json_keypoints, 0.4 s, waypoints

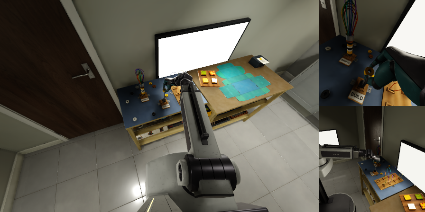R 640 75 182, -9 33 -94, 97 26 0, 8, tips 16 26 122, 16 66 123, 7 32 72, -8 29 65, -17 31 58. Base. Camera 24 166 892, 55 -4 -84, -8 -100 0
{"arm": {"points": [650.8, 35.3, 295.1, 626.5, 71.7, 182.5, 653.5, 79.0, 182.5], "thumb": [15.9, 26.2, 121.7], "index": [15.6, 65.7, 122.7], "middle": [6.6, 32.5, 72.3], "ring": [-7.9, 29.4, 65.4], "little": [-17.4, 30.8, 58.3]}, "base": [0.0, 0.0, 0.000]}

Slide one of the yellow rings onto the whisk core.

{"arm": {"points": [652.2, 34.4, 257.4, 631.4, 71.9, 144.9, 650.8, 77.0, 144.8], "thumb": [16.6, 33.9, 119.8], "index": [16.6, 58.4, 121.5], "middle": [6.6, 32.5, 72.4], "ring": [-8.1, 29.7, 64.5], "little": [-16.2, 30.9, 60.2]}, "base": [0.0, -0.1, 0.000]}
